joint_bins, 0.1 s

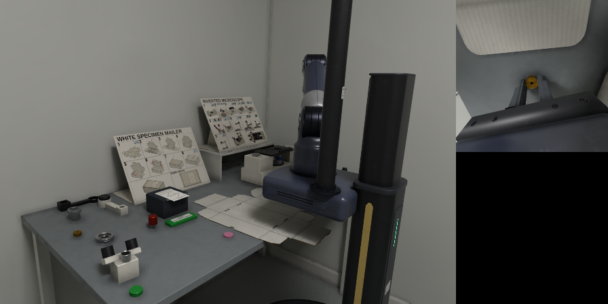R joints 58 61 99 0 20 -163, 266 -331 776, 0 0 -100, 97 25 0, 24. Torso joints 571. Base. Camera -442 996 1265, 66 -72 -22, -74 -68 2

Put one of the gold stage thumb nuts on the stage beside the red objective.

128 121 130 128 133 128 43 128 128 128 128
